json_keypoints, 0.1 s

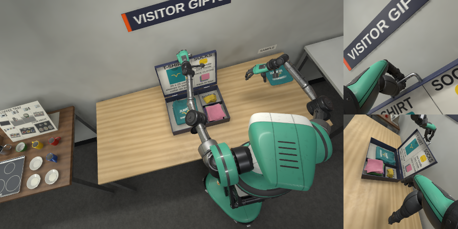R 543 -222 1125, 0 0 -100, 51 86 -1, 96, tips 15 -12 123, 21 106 124, 4 106 126, -12 107 121, -28 104 103. L 841 195 1218, 71 -1 -70, -70 0 -72, 0, tips 15 -38 124, 23 -49 125, 6 -48 123, -10 -42 57, -22 -41 51. Base. Camera -183 337 2270, 48 4 -87, -21 -96 -16
{"right": {"points": [543.8, -221.4, 1245.0, 513.5, -271.6, 1125.3, 573.0, -172.0, 1124.6], "thumb": [14.8, -12.2, 122.9], "index": [21.0, 105.7, 124.2], "middle": [4.3, 106.2, 125.7], "ring": [-12.5, 106.9, 121.4], "little": [-28.0, 103.7, 102.6]}, "left": {"points": [755.1, 197.1, 1301.7, 833.9, 195.4, 1210.7, 847.9, 195.4, 1225.0], "thumb": [15.4, -38.4, 123.6], "index": [23.3, -49.3, 125.0], "middle": [5.7, -48.4, 122.7], "ring": [-9.8, -41.5, 56.5], "little": [-21.8, -41.4, 51.1]}, "base": [0.0, 0.0, 0.000]}

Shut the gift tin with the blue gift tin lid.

{"right": {"points": [542.7, -221.4, 1245.4, 512.6, -271.6, 1125.7, 572.0, -172.0, 1125.1], "thumb": [15.2, -12.1, 123.5], "index": [20.9, 105.7, 124.3], "middle": [4.4, 106.4, 125.7], "ring": [-12.4, 107.2, 121.4], "little": [-28.2, 105.3, 102.1]}, "left": {"points": [753.6, 197.2, 1305.7, 832.5, 195.4, 1214.7, 846.4, 195.4, 1229.1], "thumb": [17.1, -56.1, 116.8], "index": [21.0, -40.2, 120.6], "middle": [5.5, -45.5, 121.0], "ring": [-9.8, -43.4, 55.6], "little": [-21.5, -41.4, 50.9]}, "base": [-0.1, 0.0, 0.000]}
